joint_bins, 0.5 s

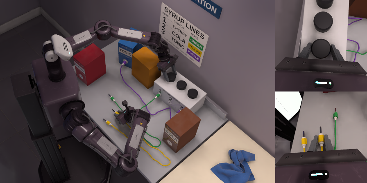R joints 53 56 -72 115 -62 19 -150, 331 -56 46, -31 69 -66, 91 40 -1, 19. L joints 99 11 -109 48 -53 31 -107, 701 13 150, 20 -46 -86, -92 -40 0, 60. Torso joints 698. Base. Camera 20 -1035 1704, 24 53 -81, 93 -38 2

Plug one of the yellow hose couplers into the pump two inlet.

120 149 151 135 158 114 180 1 128 128 128 128 128 128 128 115 128 128 128 128
